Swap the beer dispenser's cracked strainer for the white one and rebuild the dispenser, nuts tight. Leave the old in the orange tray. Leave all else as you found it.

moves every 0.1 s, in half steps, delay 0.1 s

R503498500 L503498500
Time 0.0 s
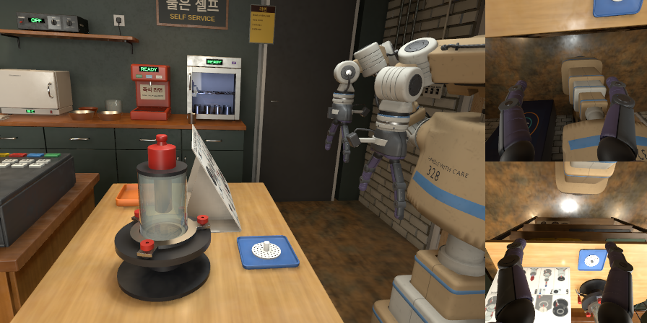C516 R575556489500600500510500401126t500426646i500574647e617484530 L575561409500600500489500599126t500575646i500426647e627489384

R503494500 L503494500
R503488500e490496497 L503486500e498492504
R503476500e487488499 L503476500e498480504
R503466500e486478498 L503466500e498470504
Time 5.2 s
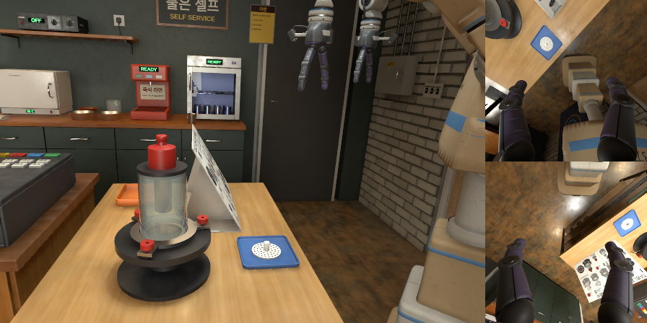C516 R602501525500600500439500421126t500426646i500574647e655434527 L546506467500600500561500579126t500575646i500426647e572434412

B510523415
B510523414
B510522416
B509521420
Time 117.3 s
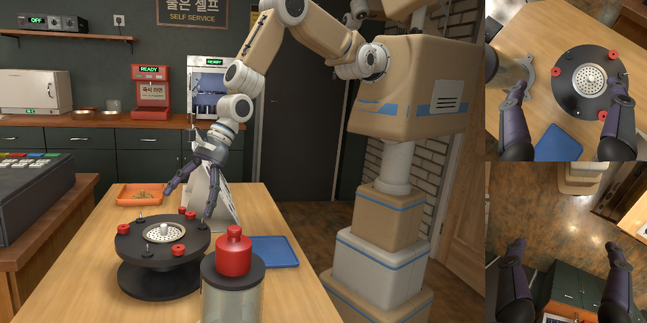C516 R617501626500600500417500444126t500426646i500574647e670434610 L474568411460580456426500567126t500575646i500426647e523461458

L559520459473466517500
L555524459473466514500
L555528459472468512500
L553532460474468511500
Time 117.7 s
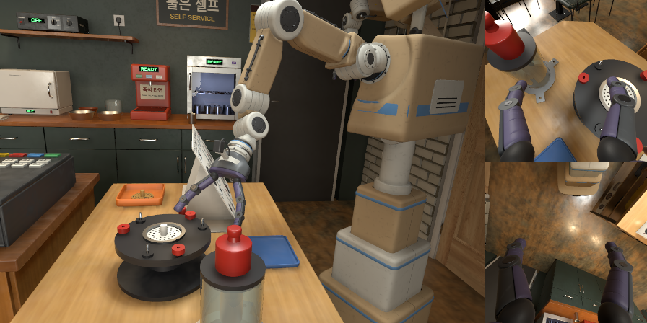C516 R617501626500600500417500444126t500426646i500574647e670434610 L486572402465565433412500547126t500575646i500426647e521471456

L550536463472468510500
L548538464474470508500
L543534470477476506500
L536530475481480504500
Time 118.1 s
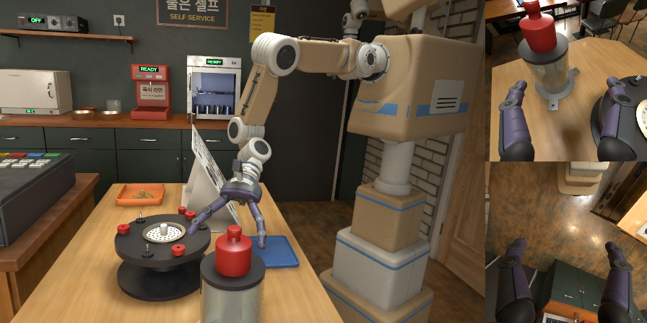C516 R617501626500600500417500444126t500426646i500574647e670434610 L496580393477549416403500526126t500575646i500426647e520490452

L526522482487484502500
L519512489491490501500
L511504495
L506500498498498501500
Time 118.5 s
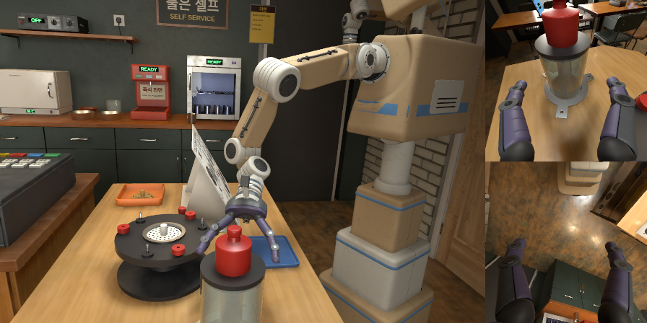C516 R617501626500600500417500444126t500426646i500574647e670434610 L501585389487540409401500515126t500575646i500426647e522504452

hold
hold
hold
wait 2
L499498474
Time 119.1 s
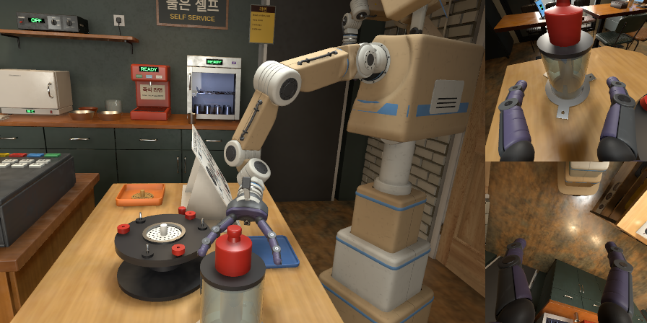C516 R617501626500600500417500444126t500426646i500574647e670434610 L502585389487539409401500514126t500575646i500426647e522505452

L495502445
L493504424
L491502414498502501500
L492500425
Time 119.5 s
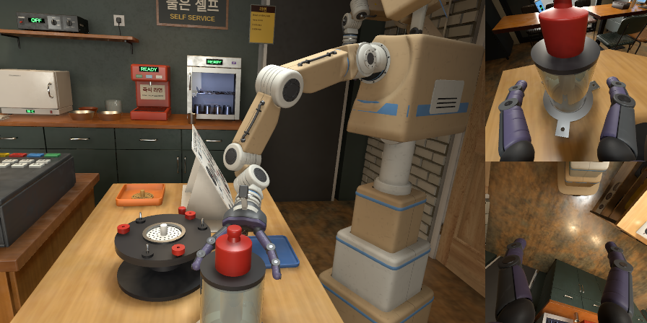C516 R617501626500600500417500444126t500426646i500574647e670434610 L500586376488539409401500513126t500575646i500426647e524507451

L494498450
L499496474
hold
hold
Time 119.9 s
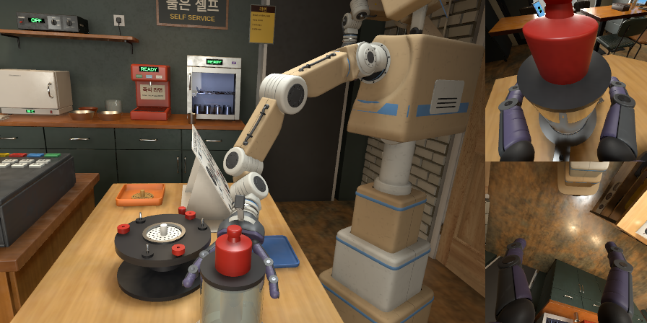C516 R617501626500600500417500444126t500426646i500574647e670434610 L498587367487538409401500514126t500575646i500426647e526511450

hold
L504496499t500494500i500505500
L506496498
Lt500495500i500505500
Lt500496500i500504500
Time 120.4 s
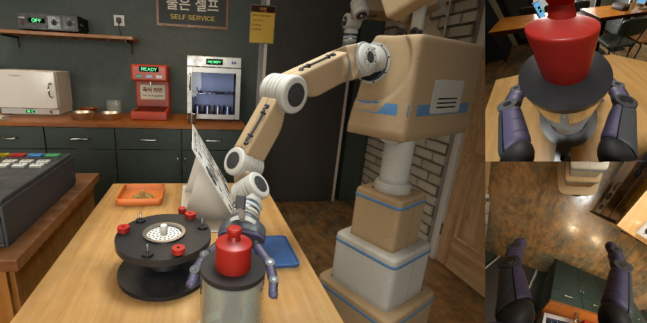C516 R617501626500600500417500444126t500426646i500574647e670434610 L499587367487538409401500514122t500569646i500431647e526510449

Li500504500
Lt500497500i500504500
Lt500497500i500504500
Lt500497500i500504500
Lt500497500i500504500
Lt500497500i500504500
Lt500497500i500504500
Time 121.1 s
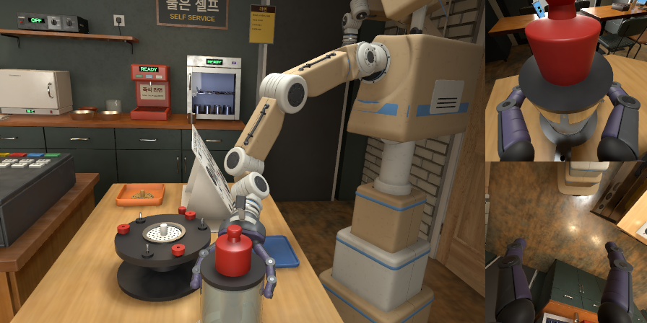C516 R617501626500600500417500444126t500426646i500574647e670434610 L499587367487538409401500514106t500562646i500440647e526510449

Lt500497500i500499500
Lt500487502i500522502
Lt500471500i500546496
Lt500458496i500564486
Lt500458496i500562486
Lt500457495i500563485
hold
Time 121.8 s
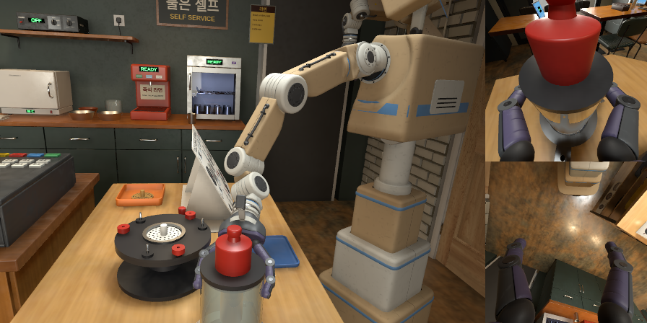C516 R617501626500600500417500444126t500426646i500574647e670434610 L499587367487538409401500514100t500558646i500442647e526510449

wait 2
L504482499
L506464501
L502436499
L503416500
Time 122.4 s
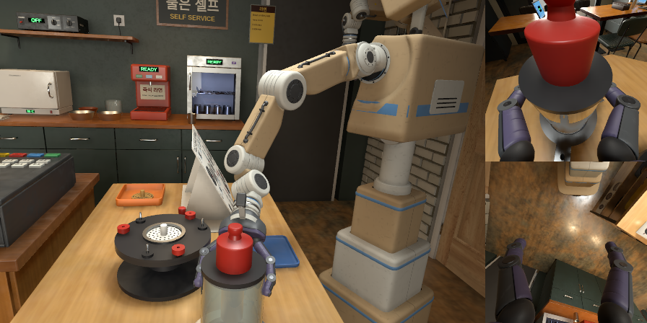C516 R617501625500600500417500444126t500426646i500574647e670434610 L499585367487539409401500514100t500558646i500442647e525507449

L504402502
L504396499
L502400499
L502408499
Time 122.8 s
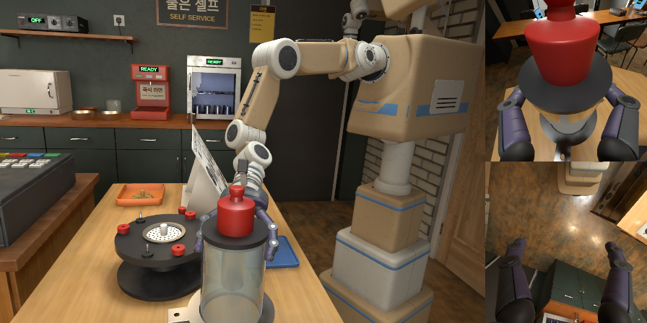C516 R617501626500600500417500444126t500426646i500574647e670434610 L499567367486539409401499515100t500558646i500442647e520489452

L500418500
L499436506500502500500
L489458520500508500500
L479476532500516500500
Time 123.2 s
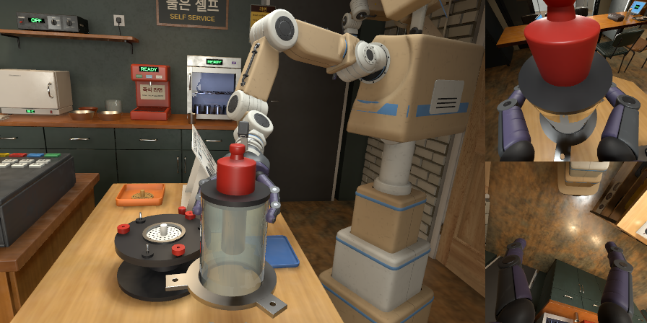C516 R617501626500600500417500444126t500426646i500574647e670434610 L498551368486539409401500515100t500558646i500442647e519475457

L465488551500524500500
L455492565500530500500
L448494573500536500500
L447494574500538500500
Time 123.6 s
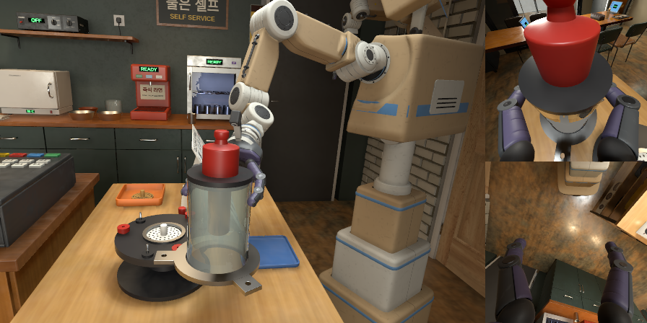C516 R617501626500600500417500444126t500426646i500574647e670434610 L490549378471539413405500531100t500558646i500442647e519469460

L446496577500538500500
L445494575501536502500
L447494574501536502500
L445494575500538500500
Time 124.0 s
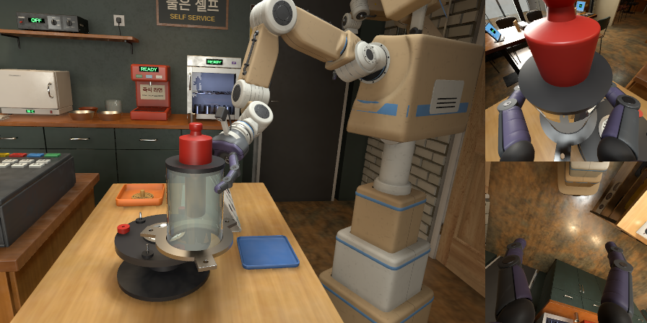C516 R617501626500600500417500444126t500426646i500574647e670434610 L478549395449539423417500556100t500558646i500442647e518466464

L447496574500538500500
L447494574501538502500
L452492568503534500500
L458494559503528500500
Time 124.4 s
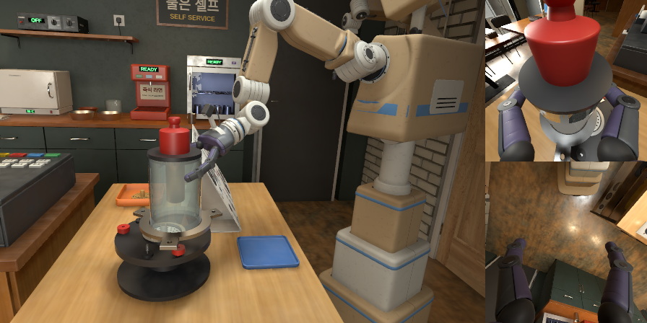C516 R617501626500600500417500444126t500426646i500574647e670434610 L465549411430539440435501576100t500558646i500442647e518463467

L473500541501520502500
L486510525501514502500
L497518510
L501522502
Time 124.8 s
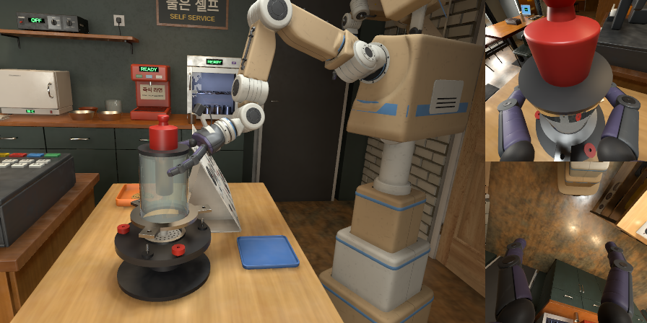C516 R617501626500600500417500444126t500426646i500574647e670434610 L458551420422539452447500585100t500558646i500442647e517464470

L503512500
hold
hold
hold
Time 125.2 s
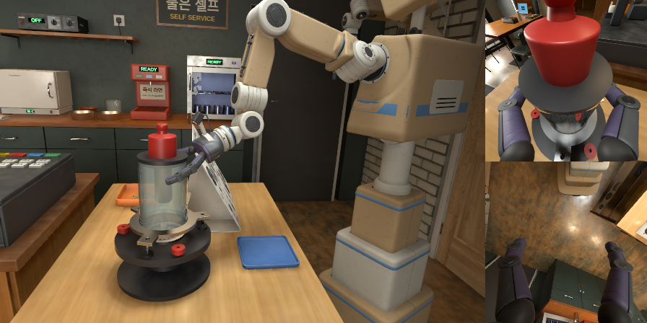C516 R617501626500600500417500444126t500426646i500574647e671434610 L458555421421539452448500586100t500558646i500442647e516467468

L504494499
L504494499
hold
hold
hold
